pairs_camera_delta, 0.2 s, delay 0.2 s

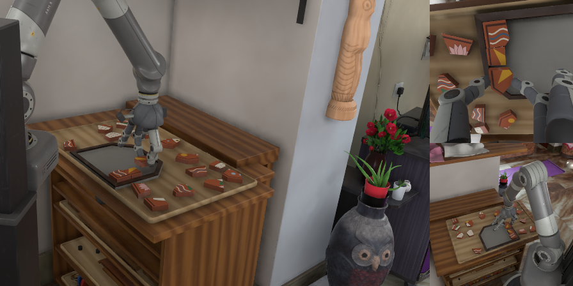R -217 39 1501, -9 93 35, -58 -34 75, 43, tips 0 -35 176, 30 113 167, 0 31 178, -30 113 167. Base. Camera 706, 10 -92 -38

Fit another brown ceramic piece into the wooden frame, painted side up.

position x=+2 y=+5 z=-1 rotation rx=-0.6 ry=-0.2 rz=-0.4 grip=-15 thumb thumb_x=+0 thumb_y=+5 thumb_z=-1 index index_x=+0 index_y=+4 index_z=-3 middle middle_x=+0 middle_y=-6 middle_z=-2 ring ring_x=+0 ring_y=+4 ring_z=-3 | base forward=+0 left=+0 turn_left=+0.0
